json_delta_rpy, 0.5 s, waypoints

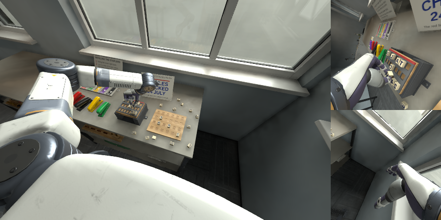R 346 -471 304, 0 0 -100, 100 0 0, 96, tips 15 -12 123, 21 106 124, 4 106 125, -13 107 122, -28 104 102. L 457 388 138, -38 12 -92, -29 -96 0, 4, tips 15 -33 125, 16 -60 126, 7 -44 67, -10 -41 59, -21 -40 54. Base. Head 22 53. Camera 119 28 674, 56 23 -80, 38 -93 0

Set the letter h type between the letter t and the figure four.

{"right": {"position": {"x": -0.2, "y": 0.0, "z": 0.3}, "rotation": {"roll": 0.1, "pitch": -0.1, "yaw": 0.0}}, "left": {"position": {"x": 11.1, "y": -3.2, "z": -12.2}, "rotation": {"roll": -0.1, "pitch": 0.3, "yaw": 20.6}, "grip": 0.00, "thumb": {"thumb_x": 0.1, "thumb_y": -7.1, "thumb_z": -2.3}, "index": {"index_x": 1.0, "index_y": 6.8, "index_z": -1.9}, "middle": {"middle_x": -0.1, "middle_y": 0.1, "middle_z": -0.2}, "ring": {"ring_x": -0.1, "ring_y": 0.3, "ring_z": 0.4}, "little": {"little_x": 0.5, "little_y": 0.3, "little_z": 0.4}}, "base": {"forward": 0.0, "left": -0.1, "turn_left": 0.0}}
